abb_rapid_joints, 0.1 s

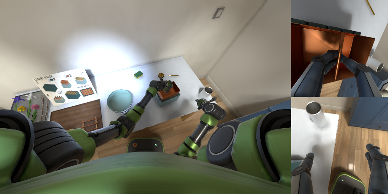R joints 38 -17 134 23 -78 103, 381 -448 217, 19 -49 -85, -86 -49 9, 126, tips 0 -75 146, 12 74 147, -12 74 147. L joints -36 21 79 35 -43 139, 575 -213 167, 21 -35 -91, 41 -82 41, 0, tips 0 3 144, 12 -2 146, -12 -2 146. Torso joints 662. Base. Camera 98 -2 909, 48 0 -88, 0 -100 0
T_ROB_R: MoveAbsJ [37.8,-17.5,134.0,23.3,-77.6,102.6], vmax, fine, tool0;
T_ROB_R: g_MoveTo 126.1;
T_ROB_R: Set_thumb [0.0,-74.9,145.6];
T_ROB_R: Set_index [11.5,73.7,146.7];
T_ROB_R: Set_middle [-11.5,73.7,146.7];
T_ROB_L: MoveAbsJ [-35.6,20.5,78.6,35.0,-43.1,138.9], vmax, fine, tool0;
T_ROB_L: g_MoveTo 0.0;
T_ROB_L: Set_thumb [0.0,2.7,144.3];
T_ROB_L: Set_index [11.5,-2.1,145.8];
T_ROB_L: Set_middle [-11.5,-1.9,145.7];
Set_torso [661.8];
Set_base [0.0,0.0,0.0];

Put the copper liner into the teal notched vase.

T_ROB_R: Set_index [11.5,73.6,146.8];
T_ROB_R: Set_middle [-11.5,73.6,146.8];
T_ROB_L: MoveAbsJ [-35.7,20.6,73.5,38.2,-39.0,134.5], vmax, fine, tool0;
T_ROB_L: Set_thumb [0.0,-10.5,136.6];
T_ROB_L: Set_index [11.5,8.5,140.5];
T_ROB_L: Set_middle [-11.5,8.5,140.5];
Set_base [0.1,0.0,0.0];
